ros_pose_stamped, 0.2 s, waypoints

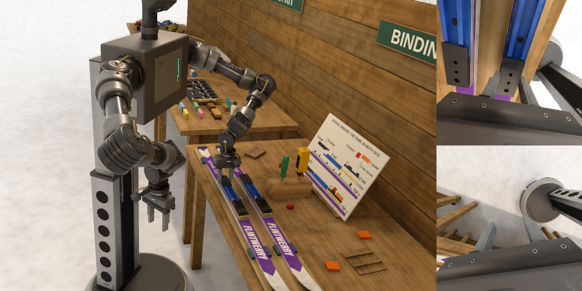R 282 -340 953, 0 0 -100, -95 31 0, 58. L 346 152 884, 0 1 -100, -79 -62 0, 39. Base. Camera 840 -1385 1836, -30 85 -44, 93 37 8
right_pose: {position: {x: 0.2816, y: -0.3403, z: 0.9528}, orientation: {x: 0.588, y: -0.809, z: 0.000, w: 0.001}}
right_gripper: {position: 0.0579}
left_pose: {position: {x: 0.3464, y: 0.1518, z: 0.8839}, orientation: {x: -0.899, y: 0.438, z: 0.003, w: 0.002}}
left_gripper: {position: 0.0392}
base: {forward: 0.0000, left: 0.0000, turn_left: 0.000}

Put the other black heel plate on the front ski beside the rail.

right_pose: {position: {x: 0.2815, y: -0.3402, z: 0.9527}, orientation: {x: 0.588, y: -0.809, z: 0.000, w: 0.001}}
left_pose: {position: {x: 0.3465, y: 0.1517, z: 0.8830}, orientation: {x: -0.899, y: 0.438, z: 0.003, w: 0.002}}
left_gripper: {position: 0.0562}
base: {forward: 0.0001, left: 0.0000, turn_left: 0.000}
